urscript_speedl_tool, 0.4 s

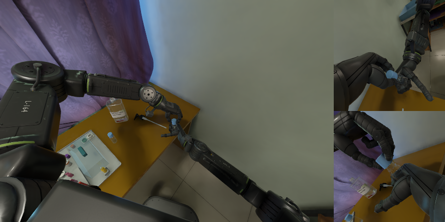R -10 529 347, -97 12 21, 22 6 97, 28, tips 13 -12 102, 14 28 53, 4 30 58, -8 26 50, -20 32 47. L 36 467 343, 11 99 -8, -99 11 -6, 16, tips 12 -24 104, 20 -52 105, 5 -53 105, -9 -36 47, -18 -35 43. Base. Head 14 49. Camera 1396, 0 75 66, 100 0 0

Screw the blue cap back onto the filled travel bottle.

speedl(in_tool([0.001, -0.014, -0.002, 0.27, 0.00, 0.00]), a=5) # right
rq_move(158) # right
set_thumb([0.000, 0.000, 0.000]) # right
set_index([0.000, 0.000, 0.000]) # right
set_middle([0.000, 0.000, 0.000]) # right
set_ring([0.000, 0.000, 0.000]) # right
set_little([0.000, 0.000, 0.000]) # right
speedl(in_tool([0.000, 0.000, 0.002, 0.01, 0.03, 2.04]), a=5) # left
rq_move(251) # left
set_thumb([0.000, 0.000, 0.000]) # left
set_index([0.000, 0.000, 0.000]) # left
set_middle([0.000, 0.000, 0.000]) # left
set_ring([0.000, 0.000, 0.000]) # left
set_little([0.000, 0.000, 0.000]) # left
set_base([0.000, 0.000, 0.000])
set_head([0.00, 0.00])
